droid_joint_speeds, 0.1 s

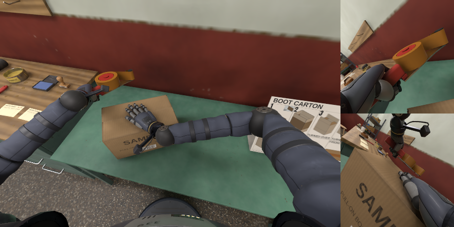R joints 65 14 -103 102 -4 -52 85, 481 143 909, 33 28 -90, 68 59 43, 27, tips 50 106 74, 28 143 97, 7 153 102, -17 145 98, -40 123 85. L joints 28 55 -34 111 14 -71 71, 590 357 980, 32 2 -95, -84 -46 -29, 0, tips 23 -55 111, 21 -44 89, 5 -33 83, -7 -26 76, -18 -28 74. Torso joints 757. Base. Head 0 52. Camera 124 0 1462, 62 0 -79, 0 -100 0

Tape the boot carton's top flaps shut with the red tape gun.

[0.02, -0.02, -0.02, -0.01, 0.07, -0.01, -0.04, 0.74, 0.014, -0.008, -0.002, 0.000, 0.000, 0.000, -0.011, 0.003, -0.005, 0.000, 0.000, 0.000, 0.000, 0.000, 0.000, 0.59, -0.48, -0.45, 0.10, -0.29, -0.47, -0.68, 1.00, 0.000, 0.000, 0.000, 0.000, 0.000, 0.000, 0.000, 0.000, 0.000, 0.000, 0.000, 0.000, 0.000, 0.000, 0.000, 0.002, 0.000, 0.000, 0.00, 0.00, 0.00]
